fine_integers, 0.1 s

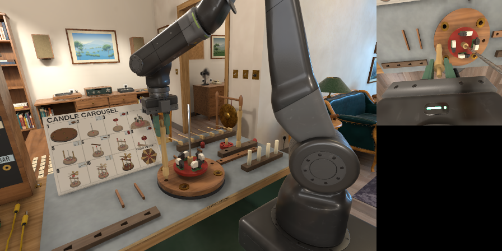R 471 187 1094, 0 0 -100, 1 -100 0, 23. Base. Camera -129 443 1319, 82 -49 -31, -53 -85 -4
47108,18711,109354,31390,110,-20,2268,0,0,0

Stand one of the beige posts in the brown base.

47083,18782,109197,31396,111,-5,0,8,3,-2
